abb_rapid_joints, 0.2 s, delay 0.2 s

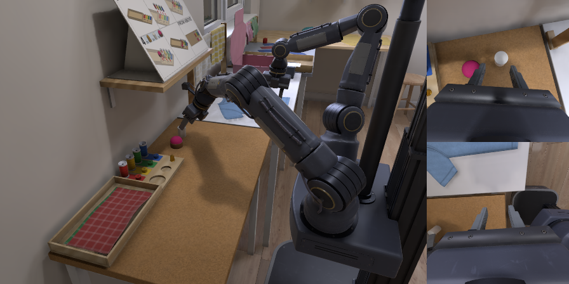R joints -31 -6 -38 115 -25 64 87, 344 -324 892, 9 1 -100, -99 -9 -9, 46. L joints -27 61 15 64 -60 46 -127, 644 -120 832, 56 -12 -82, -20 -98 0, 54. Torso joints 363. Base. Camera 104 907 1405, 33 -80 -50, -93 -37 -1
T_ROB_R: MoveAbsJ [-31.5,-6.2,-38.3,114.6,-25.4,64.4,87.0], vmax, fine, tool0;
T_ROB_R: g_MoveTo 45.6;
T_ROB_L: MoveAbsJ [-26.7,60.9,14.9,63.6,-59.5,46.3,-126.9], vmax, fine, tool0;
T_ROB_L: g_MoveTo 54.3;
Set_torso [362.8];
Set_base [0.0,0.0,0.0];

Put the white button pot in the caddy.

T_ROB_L: MoveAbsJ [-27.3,62.5,15.1,61.0,-59.2,47.1,-127.7], vmax, fine, tool0;
Set_base [0.0,-0.1,0.0];
